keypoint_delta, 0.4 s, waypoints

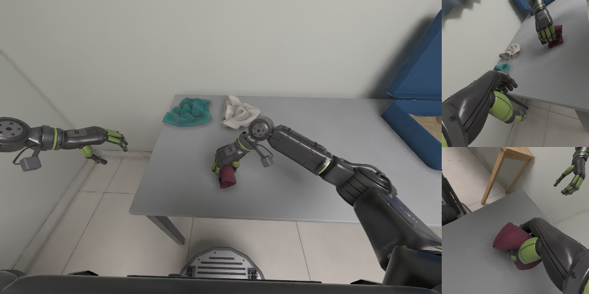R 22 525 312, -1 100 -1, -97 -1 -23, 20, tips 15 29 125, 21 65 125, 4 65 125, -13 59 121, -28 61 109. L -360 432 329, 16 98 12, -77 20 -61, 60, tips 15 -10 125, 21 -84 126, 4 -84 125, -12 -85 121, -28 -87 109. Base. Head 1 50. Camera 1332, 0 77 64, 100 0 0

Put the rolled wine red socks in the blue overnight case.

R505438499495501496503501504t500501500i500499500m500500500r500500500l500501500 L500500500497501497504499503t500501500i500500500m500500500r500500500l500500500 B500500500
